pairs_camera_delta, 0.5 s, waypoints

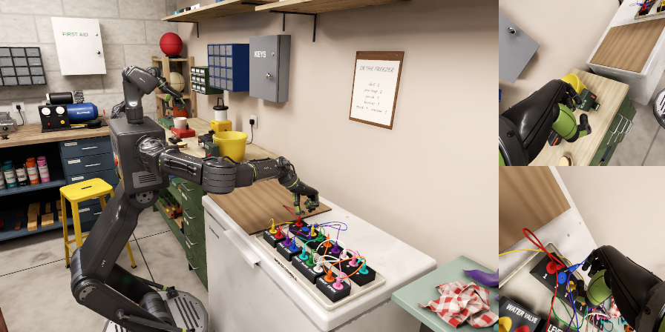R 216 182 1195, 18 98 1, 82 -16 55, 11, tips 17 29 107, 17 66 108, 6 44 74, -10 41 66, -21 39 59. L -395 -294 1714, -1 93 36, -100 -1 0, 11, tips 18 -28 106, 17 -66 108, 6 -43 74, -10 -40 66, -21 -39 59. Base. Camera 686, 0 -94 -34

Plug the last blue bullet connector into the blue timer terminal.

R: position x=+25 y=+8 z=+16 rotation rx=-13.1 ry=-26.2 rz=+14.0 thumb thumb_x=+0 thumb_y=+0 thumb_z=+0 index index_x=+0 index_y=+0 index_z=+0 middle middle_x=+0 middle_y=+0 middle_z=+0 ring ring_x=+0 ring_y=+0 ring_z=-1 little little_x=+0 little_y=+0 little_z=+0 | L: position x=+1 y=+0 z=+0 grip=+1 thumb thumb_x=+0 thumb_y=+0 thumb_z=+0 index index_x=+0 index_y=+0 index_z=+0 middle middle_x=-1 middle_y=+0 middle_z=+1 ring ring_x=+0 ring_y=+0 ring_z=+0 little little_x=-1 little_y=+0 little_z=+0 | base forward=+0 left=+0 turn_left=+0.0
